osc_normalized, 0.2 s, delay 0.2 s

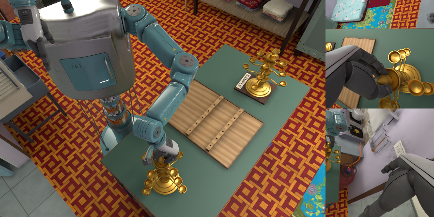R 287 -30 1455, 0 0 -100, 100 0 0, 72, tips 15 -12 123, 15 105 124, 6 43 74. L 543 254 1104, 0 -37 -93, 2 -93 37, 23, tips 15 -26 125, 24 -63 126, 7 -65 126. Base. Camera 865 263 1939, -54 3 -84, 15 99 -7

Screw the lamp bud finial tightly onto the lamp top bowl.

[0.000, 0.000, 0.000, 0.000, 0.000, 0.000, -0.50, 0.000, 0.000, 0.000, 0.000, 0.000, 0.000, 0.000, 0.000, 0.000, -0.002, -0.005, -0.006, 0.009, 0.000, -0.644, 0.85, 0.002, -0.009, -0.001, -0.001, 0.006, -0.001, 0.000, 0.005, -0.006, 0.000, 0.000, 0.000]
